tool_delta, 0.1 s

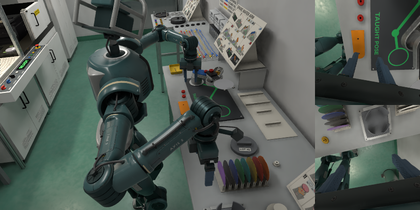R 90 574 451, 0 100 0, 8 0 -100, 110. L 125 665 1100, 0 100 -1, 98 0 -17, 42. Base. Camera 837, -5 60 80, 100 9 0

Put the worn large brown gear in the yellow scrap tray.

R500500500 L528531456500500510492 B500500500
